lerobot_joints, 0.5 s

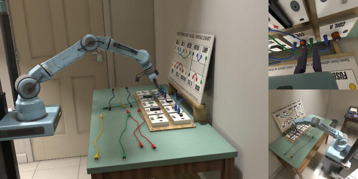R joints -21 57 -20 61 4 48 -6, 786 144 897, 41 -1 -91, 4 100 1, 16. Torso joints 474. Base. Camera 469 -1476 1304, 10 96 -25, 99 -12 -6
{"j1.pos": -21.4, "j2.pos": 56.9, "j3.pos": -19.6, "j4.pos": 60.9, "j5.pos": 3.6, "j6.pos": 47.7, "j7.pos": -6.4, "grip.pos": 22, "t1.pos": 473.7, "forward.pos": 0.0, "left.pos": 0.0, "turn_left.pos": 0.0}

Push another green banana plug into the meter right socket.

{"j1.pos": -18.3, "j2.pos": 59.4, "j3.pos": -18.7, "j4.pos": 44.9, "j5.pos": -10.0, "j6.pos": 90.6, "j7.pos": -21.5, "grip.pos": 29, "t1.pos": 473.7, "forward.pos": 0.0, "left.pos": 0.0, "turn_left.pos": 0.0}
